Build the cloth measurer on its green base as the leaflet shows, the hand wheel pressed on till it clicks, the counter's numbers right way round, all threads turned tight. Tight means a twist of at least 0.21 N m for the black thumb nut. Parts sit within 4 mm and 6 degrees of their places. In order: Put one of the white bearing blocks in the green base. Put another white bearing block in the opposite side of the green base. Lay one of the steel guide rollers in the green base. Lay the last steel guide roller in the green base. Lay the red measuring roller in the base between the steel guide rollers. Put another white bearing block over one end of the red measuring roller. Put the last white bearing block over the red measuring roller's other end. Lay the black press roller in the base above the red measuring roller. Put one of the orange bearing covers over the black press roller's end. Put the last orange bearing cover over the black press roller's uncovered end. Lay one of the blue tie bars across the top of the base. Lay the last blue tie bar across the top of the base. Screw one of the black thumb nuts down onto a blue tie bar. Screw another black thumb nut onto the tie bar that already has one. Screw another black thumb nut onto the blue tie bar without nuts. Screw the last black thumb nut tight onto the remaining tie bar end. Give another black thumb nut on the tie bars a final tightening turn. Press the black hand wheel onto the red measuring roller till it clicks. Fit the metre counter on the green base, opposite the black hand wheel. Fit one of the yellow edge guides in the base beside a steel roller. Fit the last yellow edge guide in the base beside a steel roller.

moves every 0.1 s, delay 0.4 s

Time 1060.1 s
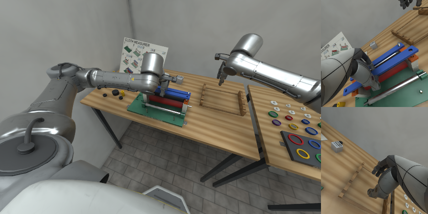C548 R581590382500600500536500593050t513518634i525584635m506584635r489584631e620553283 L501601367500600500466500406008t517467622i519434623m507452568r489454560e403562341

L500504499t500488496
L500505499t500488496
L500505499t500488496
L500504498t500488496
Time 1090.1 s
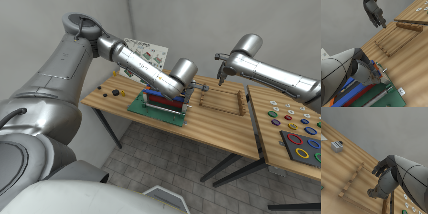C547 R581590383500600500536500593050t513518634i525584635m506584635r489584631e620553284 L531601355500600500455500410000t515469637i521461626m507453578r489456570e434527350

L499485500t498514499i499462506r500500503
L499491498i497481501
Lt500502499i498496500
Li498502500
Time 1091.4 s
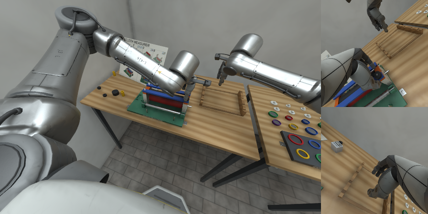C548 R581590382500600500536500593050t513518634i525584635m506584635r489584631e620553283 L531595354500600499455500410026t514479635i516420635m507453580r489456571e433524348

L499502499500500500500
hold
hold
hold
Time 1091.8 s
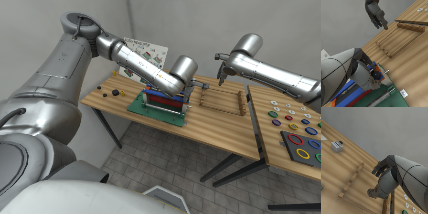C548 R581590382500600500536500593050t513518634i525584635m506584635r489584631e620553283 L531601356500600500455500410025t514478634i516421636m507453580r489456571e434527349

Li500503500
Lt501496501i500506500
Li500506500
Lt501496500i500506500
Lt501494500i500506500
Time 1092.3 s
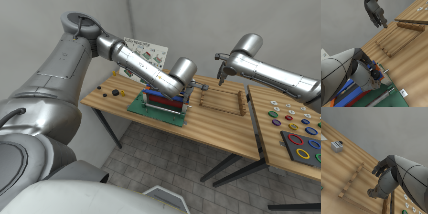C548 R581590382500600500536500593050t513518634i525584635m506584635r489584631e620553283 L531601356500600500455500411024t514478634i516422636m507453580r489456571e434526349

Li500506500
Lt501495500
Lt501493498i501509497
Lt502477493i504524491m500500498r500500497
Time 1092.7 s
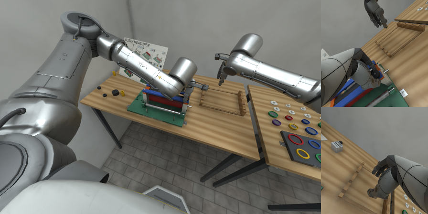C548 R581590382500600500536500593050t513518634i525584635m506584635r489584631e620553283 L531601356500600500455500410015t515472634i517429636m507453580r489456571e434526349

Lt504463484i507537482m500500496
L500499499500502500500t505459481i508541478r500500497
L500499499500513500500t505459480i508541478m500500497r500500497
L500498499500524500500t505459481m500500497r500500497
L500498499500529500500t505460481m500500497r500500497
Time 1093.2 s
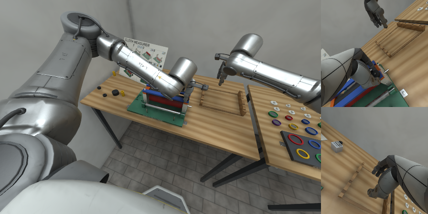C548 R581590382500600500536500593050t513518634i525584635m506584635r489584631e620553283 L531601356500600500455500410010t515469634i517432635m507453579r489456570e434526348

L500499499500527500500t505460481m500500497r500499497
L500498499500517499500t505460481m500500497r500499497
Lt505460481m500500497r500499497
Lt505460481m500500497r500499497
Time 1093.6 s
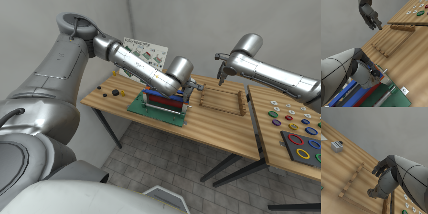C548 R581590382500600500536500593050t513518634i525584635m506584635r489584631e620553283 L531601356499600500435500424009t516468634i517432635m507453574r489456566e427527348

Lt505460481m500499497
L500498499500502500500t505460481r500499499e502495499
L500498499500511500500t505460481
L500498499500519500500t505460481
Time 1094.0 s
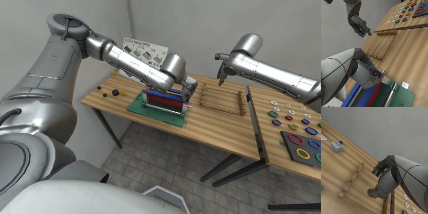C548 R581590382500600500536500593050t513518634i525584635m506584635r489584631e620553283 L531601356500600500421500438009t516468634i517432635m507453570r489455562e424527347

L500498499500522500500t504460481
L500498499500521500500t504460481
L500498499500514500500t504460481
Lt504460481
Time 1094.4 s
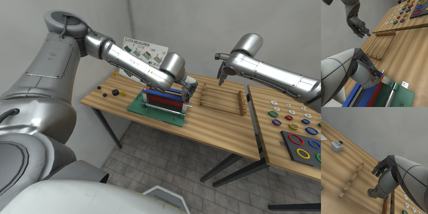C548 R581590382500600500536500593050t513518634i525584635m506584635r489584631e620553283 L531601356500600500415500447010t516468634i517432635m507452568r489454561e423524346

Lt504460481
Lt504460481
L500498499500502500500t504460481
L500498498500510500500t504460481
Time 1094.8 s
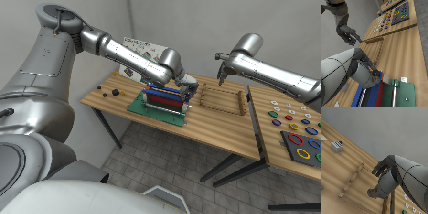C548 R581590382500600500536500593050t513518634i525584635m506584635r489584631e620553283 L531601356500600500405500470010t516468634i517432635m507452568r489454561e422522345

L500498498501518500500t504460481
L500498499501522500500t504460481
L500498499500521500500t504460481
L500498499500513500500t504460481e512492500
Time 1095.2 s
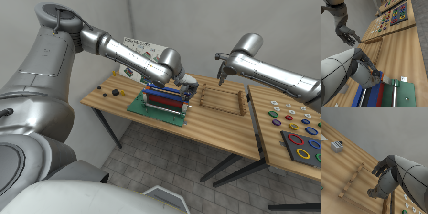C548 R581590382500600500536500593050t513518634i525584635m506584635r489584631e620553283 L531601356500600500404500473010t516468634i517432635m507452568r489454561e423520345

L500498499500505500500t504460481
Lt504460481
Lt504460481
L500498499500502500500t504460481
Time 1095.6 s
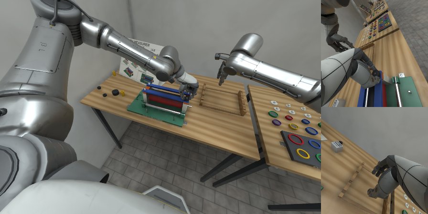C548 R581590382500600500536500593050t513518634i525584635m506584635r489584631e620553283 L531601356500600500400500502010t516468634i517432635m507452568r489454561e426515344

L501498499500510501500t504460481
L501498499501518501500t504460481
L501497499500523500500t504460481
L500497499500522500500t504460481
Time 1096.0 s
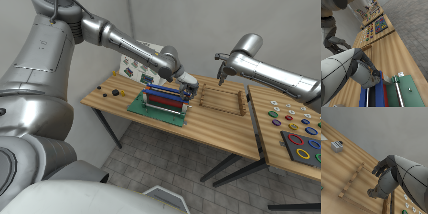C548 R581590382500600500536500593050t513518634i525584635m506584635r489584631e620553283 L531601356501600500400501504010t516468634i517432635m507452568r489454561e426515344

L500497499500514500500t504460481
Lt504460481
Lt504460481
Lt504460481
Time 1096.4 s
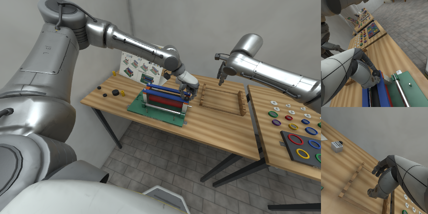C548 R581590382500600500536500593050t513518634i525584635m506584635r489584631e620553283 L531601356500600500405500530010t516468634i517432635m507452568r489454561e427523347

Lt502469487i506533485
Lt501489497i502512497
Lt500501500i500499500
hold
